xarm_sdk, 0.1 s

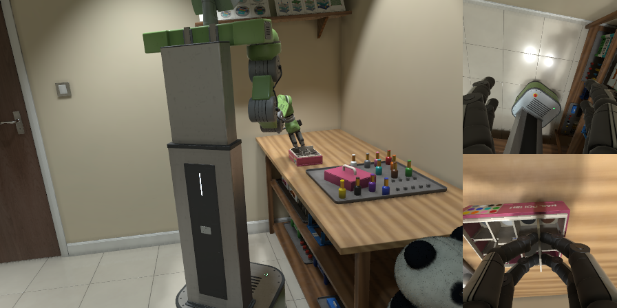R 514 -214 75, 18 -25 -95, 87 49 3, 0, tips 18 -8 146, 18 6 146, -18 7 146, -18 -7 146. L 474 342 147, 0 0 -100, 62 -79 0, 126, tips 18 74 147, 18 -74 147, -18 -74 147, -18 74 147. Base. Camera -1291 -687 581, 86 42 -27, 42 -91 -8
right.set_servo_cartesian([514.4, -214.3, 75.0, 178.1, 17.8, 118.7])
right.set_gripper_position(0)
right.move_thumb(18.4, -7.6, 146.1)
right.move_index(18.4, 6.1, 146.3)
right.move_middle(-18.4, 7.2, 145.9)
right.move_ring(-18.4, -6.7, 145.9)
left.set_servo_cartesian([473.6, 342.2, 146.5, 179.9, 0.0, 38.3])
left.set_gripper_position(850)
left.move_thumb(18.4, 74.0, 146.6)
left.move_index(18.4, -74.1, 146.5)
left.move_middle(-18.4, -74.1, 146.5)
left.move_ring(-18.4, 74.1, 146.5)
base.move(0.0, 0.0, 0.0)

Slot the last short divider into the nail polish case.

right.set_servo_cartesian([514.3, -214.0, 69.5, 178.0, 17.9, 118.7])
right.move_thumb(18.4, 3.4, 140.8)
right.move_index(18.4, -10.7, 137.9)
right.move_middle(-18.4, -7.6, 138.7)
right.move_ring(-18.4, 8.1, 138.7)
left.set_servo_cartesian([473.5, 342.1, 146.6, 180.0, -0.1, 38.3])
base.move(0.1, 0.0, 0.0)
